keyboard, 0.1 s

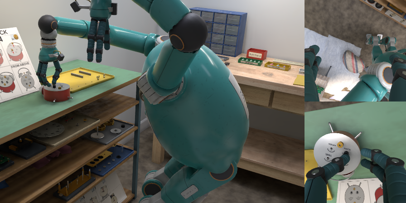R -393 471 1405, 0 100 0, -55 0 -83, 20, tips 0 -19 146, 12 18 147, -12 18 147. L -130 232 990, 0 100 0, 11 0 99, 126, tips 0 75 145, 12 -74 147, -12 -74 147. Base. Camera 559, 2 36 93, 100 -6 0

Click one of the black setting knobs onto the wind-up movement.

R> d1 f2
